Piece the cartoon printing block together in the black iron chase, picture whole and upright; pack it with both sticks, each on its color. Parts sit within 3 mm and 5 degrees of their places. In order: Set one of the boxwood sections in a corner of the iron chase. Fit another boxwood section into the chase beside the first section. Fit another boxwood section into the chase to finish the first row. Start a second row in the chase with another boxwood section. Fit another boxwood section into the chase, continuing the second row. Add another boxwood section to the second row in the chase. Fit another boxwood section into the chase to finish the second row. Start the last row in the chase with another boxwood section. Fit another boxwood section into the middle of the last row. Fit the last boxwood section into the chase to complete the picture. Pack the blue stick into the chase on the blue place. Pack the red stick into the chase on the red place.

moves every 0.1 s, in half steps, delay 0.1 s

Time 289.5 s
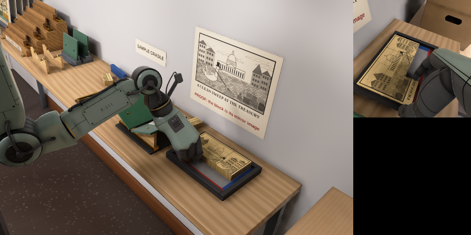C533 R512649439511591539565523428042t519514649i519598650m508552589r487549579e409616398

R504470495t500495500i500505500
R501458498t500491500i500508500
R500442500t500490500i500510500
R502428501
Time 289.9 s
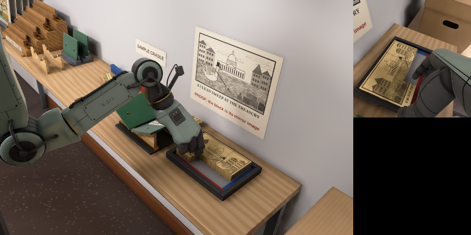C533 R512640438511591539565523428053t519507649i519606650m508552589r487549579e412616399

R498422506499496502500
R492428514499492502500
R480446535497478500500
R464466558493462503500
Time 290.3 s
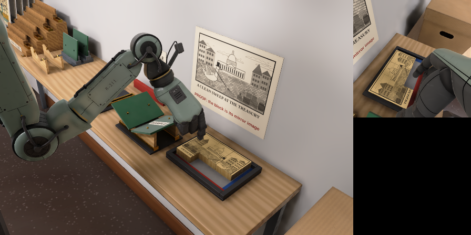C533 R510625442508592539571523433059t519503649i519609650m508552589r487549579e418615403

R449486581492448504500
R439498599492436501500
R433502607490432500500
R432504611491430499500
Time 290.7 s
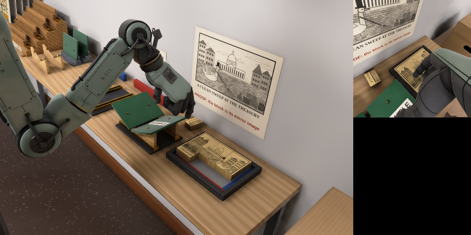C533 R496623462491595531593519469059t519503649i519609650m508552589r487549579e417614406

R431506613491430496500
R431508613493430493500
R432512611494430491500
R431514610495432489500
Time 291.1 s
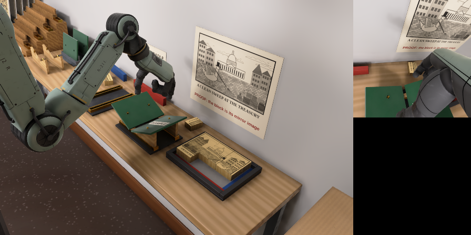C533 R481625486483597516597513519059t519503649i519609650m508552589r487549579e417614411

R429514612498432489500
R429514612498432489500
R428514611501432488500
R428512611503432490500
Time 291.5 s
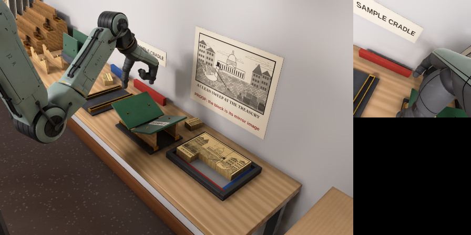C533 R465628509487599505576507565059t519503649i519609650m508552589r487549579e417613418

R429510609503432490500
R429510609504434491500
R428512611505434494500
R429514609504432495500
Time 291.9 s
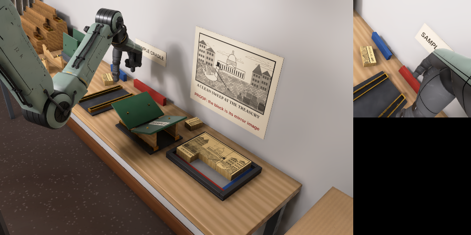C533 R450631533494600500534502594059t519503649i519609650m508552589r487549579e418609430

R431520606504434495500
R433526600504438495500
R440530590505444496500
R447534580504448498500
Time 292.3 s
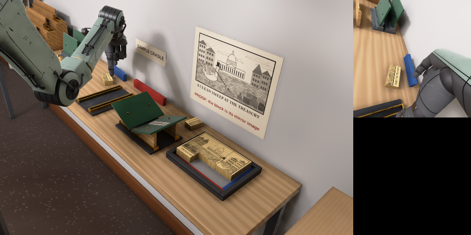C533 R435636555499600499487501599059t519503649i519609650m508552589r487549579e420601447

R457536563504460498500
R470534545503472500500
R485524524503484500500
R496510509
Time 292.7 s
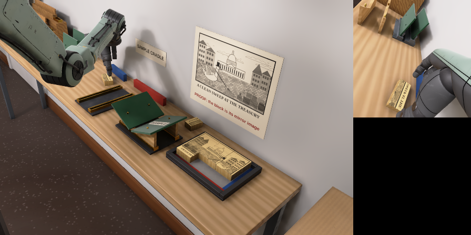C533 R428643565500600499464501593059t519503649i519609650m508552589r487549579e421594457

hold
hold
R502502501
R502518501
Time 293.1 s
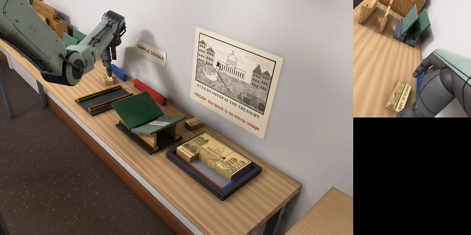C533 R428643565500600500464500593059t519503649i519609650m508552589r487549579e421594456

R500532500
R500538497
R500538500
R500532500
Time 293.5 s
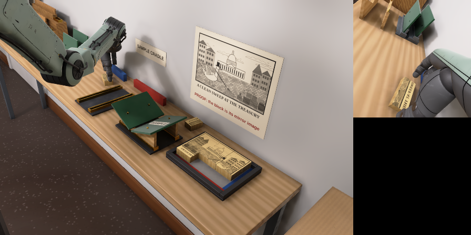C533 R428651565500600500465500593059t519503649i519609650m508552589r487549579e421594456

R500522500t500501500
R500512500t500504500i500497500
R500506500
Rt500504500i500497500
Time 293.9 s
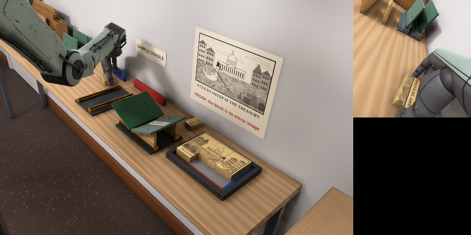C533 R428655565500600500465500593055t519506649i519607650m508552589r487549579e421594456

Rt500504500i500497500
Rt500504500i500497500
Rt500504500i500497500
Rt500504500i500497500
Rt500504500i500497500
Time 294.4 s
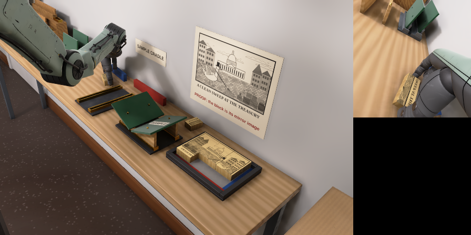C533 R428655565500600500465500594048t519511649i519603650m508552589r487549579e421594456

Rt500499500i500501500
Rt501503500i501497500m500500499r500500499
R501496498t501507500i501493500m500500496r500500496
R502480497t501510500i501490500
R506460492500504500500m500500496r500500496
R514442478500512500500t500511499i501490499m500500496r500500497
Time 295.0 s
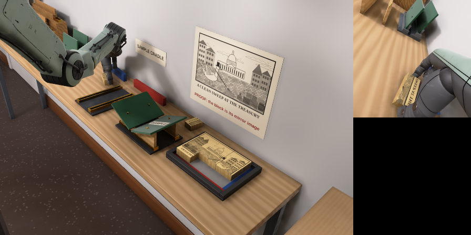C533 R429652565500600500465500594046t520512649i520602650m508553586r487549576e421595455

R525432461500520500500m500500496r500500497
R537432448499530502500m500500496r500500497
R544436438499536502500i500490500m500500496r500501497
R550440427497540500500
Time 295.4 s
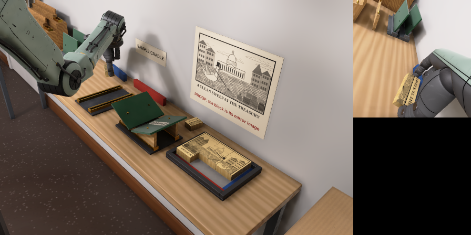C533 R435637556500600501483499598046t519512649i520602650m508553581r487549572e420601445

R558440416498546499500m500500497r500501497
R568444406498552499500i501489500m500501497r500501497
R570454400497556500500
R572466397497558500500
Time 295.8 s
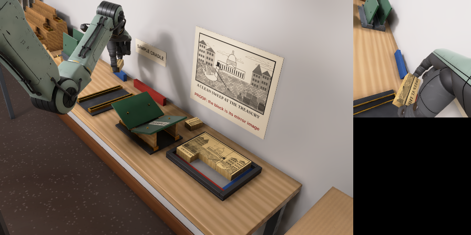C533 R448625537500600501519499598046t519513649i519603650m508553577r487550569e419608433

R573480395497558500500r500501499
R574490393496558499500
R575496392496560499500
R577500393498560499500
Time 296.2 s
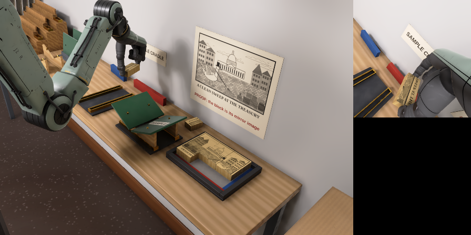C533 R464621513499600501559500581046t519513649i520602650m508554576r487551567e418612421

R577500393498560499500
R577500390496562499500
R577500390496562499500
R577500393497560498500
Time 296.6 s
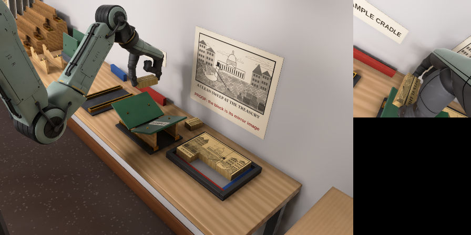C533 R481620490499600501589500546046t519513649i520602650m508554576r487551567e417614413

R575502392497560498500
R575504392498560499500
R577508390498560499500
R575514392496560499500
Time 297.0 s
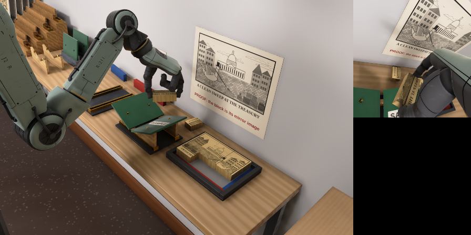C533 R497621466499600501600501503046t519513649i520602650m508554576r487551567e419614410

R576522394496560499500
R574534398498558499500
R571544398498558499500
R568550401496556499500
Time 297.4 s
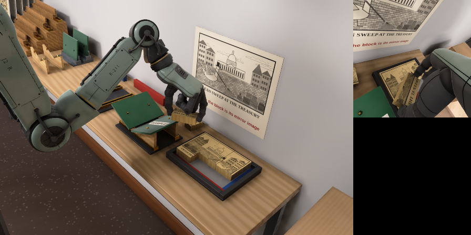C533 R513627443499600501591501459046t519513649i520602650m508554576r487551567e424613408

R565554406497552498500
R554552421498544499500
R541544443498530499500
R525530466497518498500
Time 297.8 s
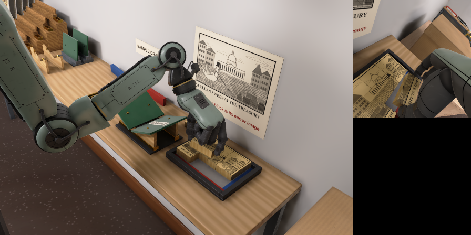C533 R526638425499600501571501430046t519513649i520602650m508554576r487551567e430612407

R509514484
R504502495498502499500
hold
hold
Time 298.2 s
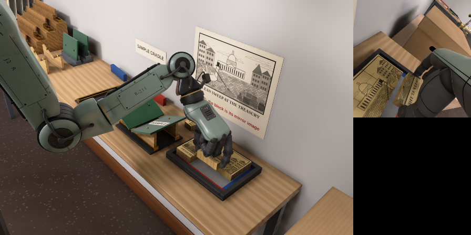C533 R528641421500600500567500426046t519513649i520602650m508554576r487551567e430612407

R498516503
R496530505
R496538502
R500538500
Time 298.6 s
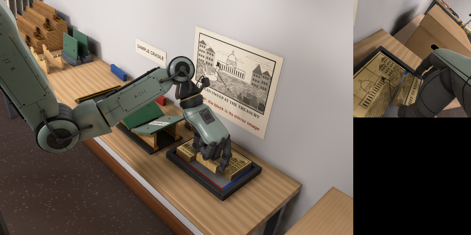C533 R528646422500600500567500426046t519513649i520602650m508554576r487551567e429612407

R502530501500502500500
R502520501
R503512502
R503506502t500507500i500492500
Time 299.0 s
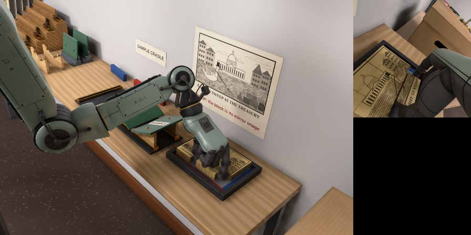C533 R528652422499600500567500425046t519513649i520602650m508554576r487551567e428612407

R503502502t500502500i500497500
R502502501t500499500i500501500
hold
Ri500501500
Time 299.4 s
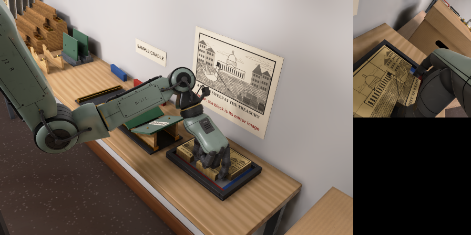C533 R528652422500600500567500425049t519511649i519604650m508554576r487551567e429612407

Rt500499500i500501500
Rt500497500i500503500
hold
Rt500497500i500501500m500500502r500499502
Ri500499500m500499507r500498506
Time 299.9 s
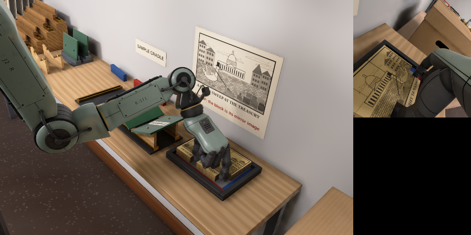C533 R528652422500600500567500425053t519508649i519607650m508554576r487551568e429612407

Ri500498500m500500507
Rm500500507r500499507
R498500499502500501500m500500507r500499507
R500496497508500506500
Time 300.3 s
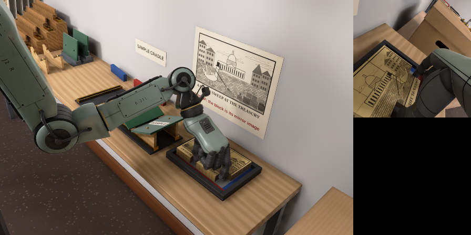C533 R528652422499600500567501425053t519507649i519605650m508553585r487549576e429612407

R502492497513500512500
R503490500517498514500
R500490500516500516500m500500501r500500501
R494492508513500512500
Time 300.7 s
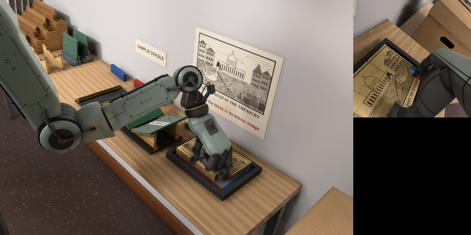C533 R528650422489599511566516426052t519507649i519605650m508553589r487548579e433611406

R488496516507500507500
R484498518502500504500
R484498518502500501500
R488500513
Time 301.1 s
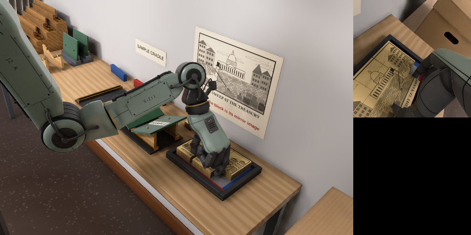C533 R525650426486598515565521427052t519507649i519605650m508553589r487548580e433611407

R493502507
hold
R499500502
hold
Ri500498501
hold
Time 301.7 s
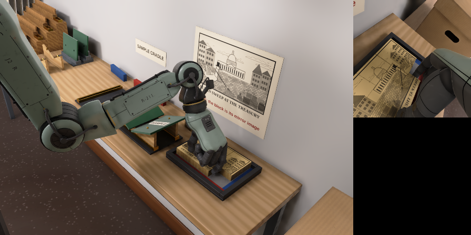C533 R524650427486598515565521427053t519507649i519606650m508553589r487548580e433611407

R501494498i500497501
R504486495t500502500i501500500
R504474498500496500500t500506500i500502500
R501466506499492502500t500509500
R498466516497476500500t501511500
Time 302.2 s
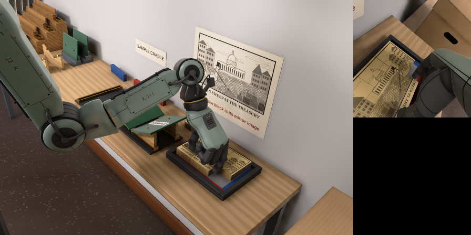C533 R525646427485598515567521429050t519511649i520607650m508553589r487548580e434611407

R499472529494458501500t501500500i500500499
R497482542492440501500t500501500i500495500m500500499r500500498
R497492552491426499500i500499500m500499500r499500500
R495500555490420497500t500503500i500497500m500500501r500500501
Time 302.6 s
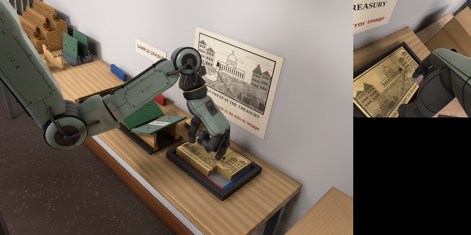C533 R524640434481598503588518456045t520515649i519605650m508553589r487548579e433611409

R494500557491420496500t500504500i500495500m500500501r500500501
R493500554494420495500i500491500
R491500553494418495500t500503500i500490500
R490500555493418493500t500499500i500499500
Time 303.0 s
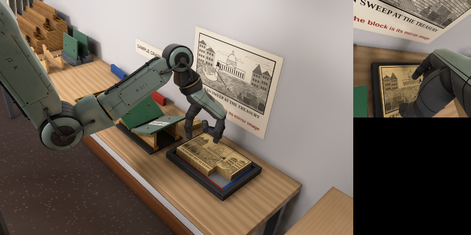C533 R523640445488598486598514515037t520519649i519599650m508553590r486548580e430612409

R490500555497418490500t500505500i500497500m500500499r500500499
R490502552499420492500t500499500r501500500
R490502552500420490500t500502500i500495500r501500500
R491500550500420490500t500499500i500499500r500500501
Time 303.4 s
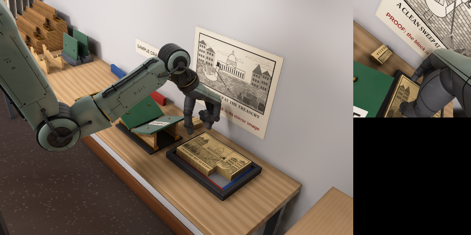C533 R522640457506598479572510569034t519521649i519595650m508553589r487548579e429612408

R492500549501418491500t500505499i500496499r499500499
R492502549504418491500t500501500i500498500m500500501r499500500
R491502547507420490500t500501500i500497500
R492500546506420492500t501504500i501494500m500500498r500500498
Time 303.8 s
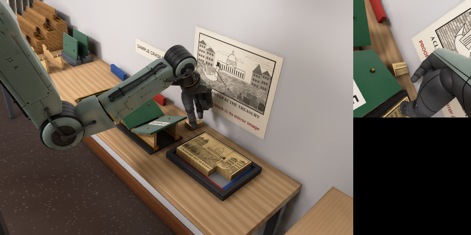C533 R521640468525596489519506598030t519523648i519591650m508552589r486548579e434611409

R495502545507420493500t500499500i500499500m500501500r500500501
R497504542509426494500m500500501r500500501
R496508536508434496500m500500501
R497512528506452499500
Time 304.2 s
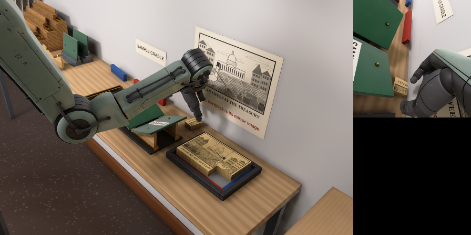C533 R520641479531594511462502592030t520522648i520590650m508553590r486548580e444606413

R500514517504470501500
R500510507503484500500
R499504502
hold
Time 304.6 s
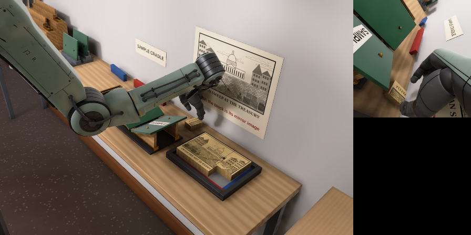C533 R519643483529594519444500583031t519521648i520590650m508553589r486548580e447604415

hold
R500516500
R502534501
R500540500
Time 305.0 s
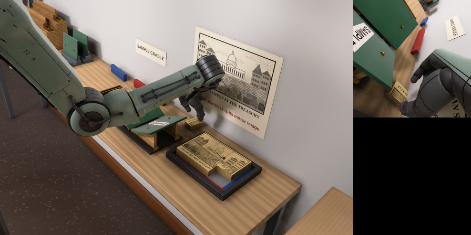C533 R519647483529594519444500583031t519521648i520590650m508553589r486548580e447604415

R499538502
R499530502
R500522500500500500500t500502500i500498500
R498514499t500505500i500495500
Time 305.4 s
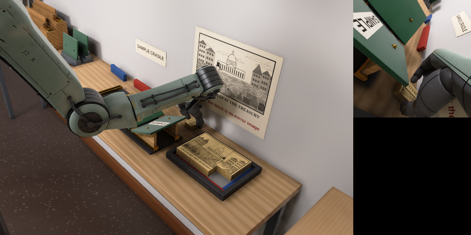C533 R519654483528594519444500583031t519522648i520590650m508553589r486548580e446605414

Rt500505500
Rt500505500i500495500
R500500500t500504500i500495500
Ri500495500
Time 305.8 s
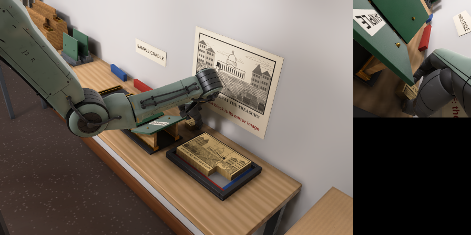C533 R519655483528594519444500583022t520527649i520584650m508552589r486548580e446605414

Rt500503500i501495500
Rt500499500i500499500
Rt500503499i500496499r500500499
Rt501508498i501493498m500500497r500500496
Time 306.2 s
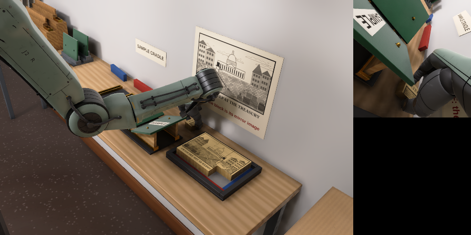C533 R519655483528594519444500583021t519527649i520582650m508552589r486548580e446605414

Rt501511498i501490498m500500496
R500496500r500500496
R501482498500502500500m500500496r500500497
R502466494500506500500m500500496r500500497
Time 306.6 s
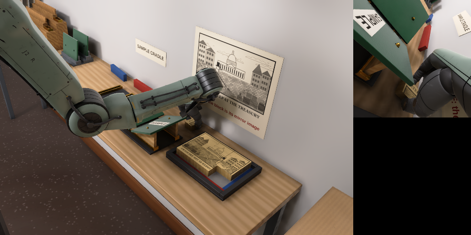C533 R520653483529594519444500583019t520529648i520581650m508553585r486549575e446605414

R502456480500520500500i501490498r500500497
R505452462500538500500m500500496r500501497
R510458441500558500500
R513470428500572500500m500500496r500501497
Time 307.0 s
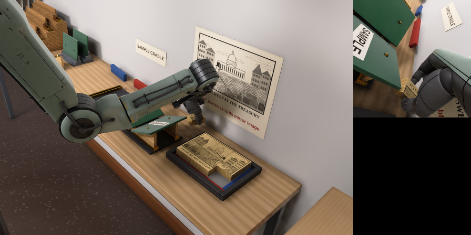C533 R521643474532594510469500595019t520529648i520581650m508553580r486549572e439609410

R514480419500578500500
R516486416498582499500m500501497r500501497
R518490417498584499500
R518494417498582499500
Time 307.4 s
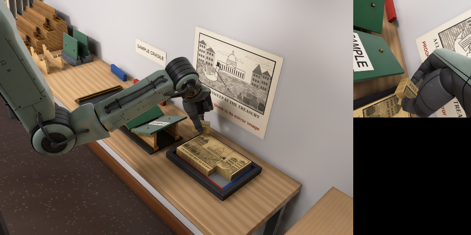C533 R524640455532594490530500595019t520529648i520581650m508553577r486550568e426613403

R519498415498582499500r500501499
R519500415498584499500
R522500415498584499500
R522500415497584498500
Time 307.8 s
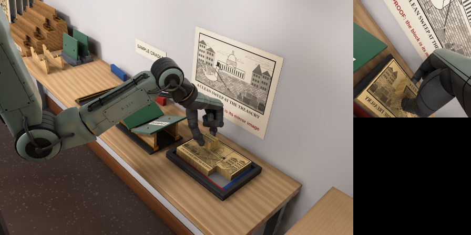C533 R528640436520595474580500560019t520529648i520581650m508554576r486551568e420614401

R522500415496584499500
R523500413497584500500
R524502411497584500500
R523502410496582499500
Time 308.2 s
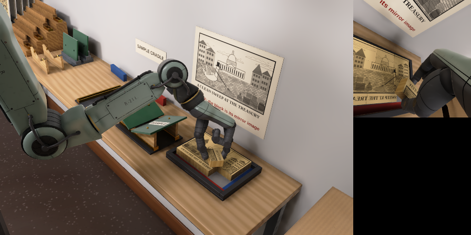C533 R532640416500595467600500500019t520529648i520581650m508554576r486551568e426613403

R523506410496582499500
R521510409497584500500
R521514409497584500500
R521518409497582500500
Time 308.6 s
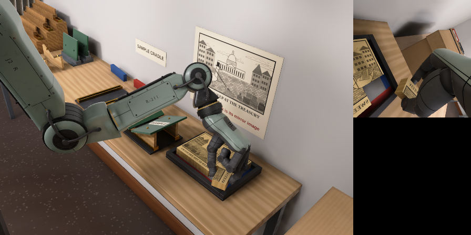C533 R536642397480594473581500441019t520529648i520581650m508554576r486551568e440609405

R517526421499570502500
R514532436499556502500
R508536459497536500500
R505534479497518500500
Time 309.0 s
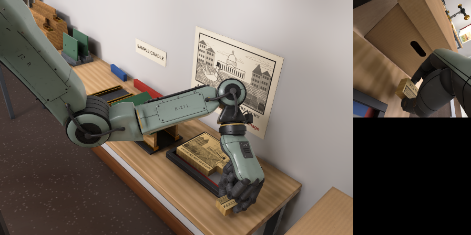C533 R538649383470594484549501413019t520529648i520581650m508554576r486551568e453603403

R501530491
R501522498500502500500
R499514502
R500508500t500507499i501493498
